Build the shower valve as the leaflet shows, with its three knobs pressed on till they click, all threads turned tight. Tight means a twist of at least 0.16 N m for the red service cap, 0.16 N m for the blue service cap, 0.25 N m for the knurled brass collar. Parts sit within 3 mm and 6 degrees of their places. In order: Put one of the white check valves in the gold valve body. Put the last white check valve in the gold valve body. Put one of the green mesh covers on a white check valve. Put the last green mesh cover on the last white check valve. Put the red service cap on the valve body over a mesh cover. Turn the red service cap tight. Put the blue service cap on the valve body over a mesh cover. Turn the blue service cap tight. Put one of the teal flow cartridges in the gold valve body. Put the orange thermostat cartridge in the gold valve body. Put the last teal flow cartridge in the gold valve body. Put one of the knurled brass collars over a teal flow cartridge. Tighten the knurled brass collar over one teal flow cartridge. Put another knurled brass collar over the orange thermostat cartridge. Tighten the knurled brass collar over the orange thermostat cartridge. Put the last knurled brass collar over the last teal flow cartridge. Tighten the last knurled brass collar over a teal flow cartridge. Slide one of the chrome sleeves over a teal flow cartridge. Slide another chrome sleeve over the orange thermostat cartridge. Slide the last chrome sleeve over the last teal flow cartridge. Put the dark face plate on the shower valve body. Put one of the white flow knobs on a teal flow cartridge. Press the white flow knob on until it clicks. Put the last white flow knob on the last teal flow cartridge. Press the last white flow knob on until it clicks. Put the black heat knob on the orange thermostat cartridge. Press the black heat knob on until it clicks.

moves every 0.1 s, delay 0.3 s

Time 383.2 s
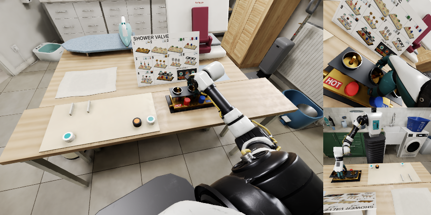C551 R547638394500600500481500598076t515501625i524592625m506592626r490543556l478542551e581608297

R475468478500489500500t500502500i500495500m500495501r500500504l500500503
R469479472500487500500t500499500i500497500m500497501r500500503
R472491474500488500500t499489500i501502500m500502501r500500502l500499502
R479496481500491500500r500500501l500500501
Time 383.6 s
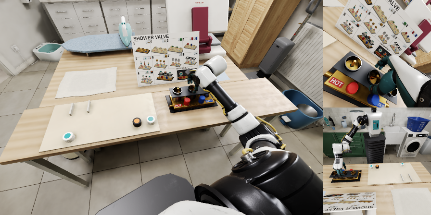C551 R544628391500600500475500597043t516522624i523581626m506581624r490541562l479540556e585604299

R489498491500495500500
hold
R499498499
hold
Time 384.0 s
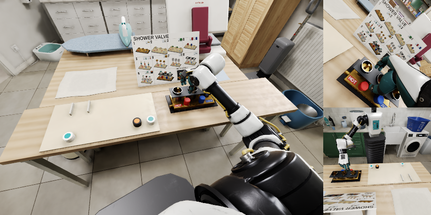C551 R534624383500600500462500592054t515513624i524582626m506582625r490540566l478539559e585605297

hold
B500500502
B500500509
B500500519
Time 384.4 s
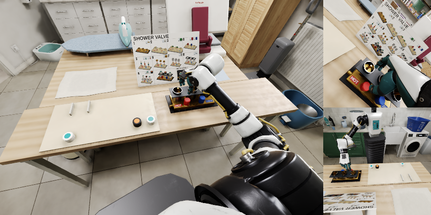C551 R534624382500600500461500592055t515512624i524582626m506582625r490540566l479539560e585605297

B500500530
B500500540
B500500550
B500500559
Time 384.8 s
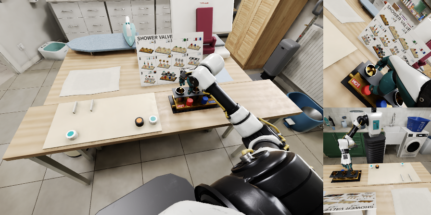C551 R534624382500600500461500592055t515512624i524582626m506582625r490540566l479539560e585605297

B500500566
B500500571
B500500577
B500500582
